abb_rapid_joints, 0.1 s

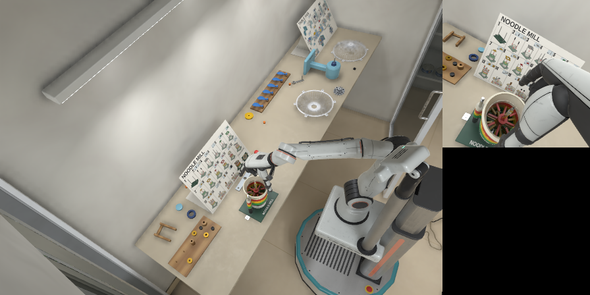R joints -24 -19 116 -28 55 24, 504 193 223, 2 17 -98, 100 -8 0, 99, tips 21 -16 175, 21 148 176, 9 62 105, -14 57 94, -30 55 85. Torso joints 408. Base. Camera 88 814 1527, 41 -44 -80, -85 -50 -16
MoveAbsJ [-24.4,-18.9,115.6,-28.2,54.8,24.0], vmax, fine, tool0;
g_MoveTo 99.4;
Set_thumb [21.3,-15.8,175.2];
Set_index [21.2,148.2,176.2];
Set_middle [9.0,61.7,105.3];
Set_ring [-13.9,56.8,94.2];
Set_little [-30.5,55.4,84.9];
Set_torso [407.6];
Set_base [0.0,0.0,0.0];

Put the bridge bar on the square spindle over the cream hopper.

MoveAbsJ [-24.3,-18.8,113.2,-28.4,57.6,22.1], vmax, fine, tool0;
Set_thumb [21.3,-16.2,175.5];
Set_index [21.3,147.8,176.6];
Set_middle [9.0,62.2,104.7];
Set_little [-30.2,55.4,85.0];
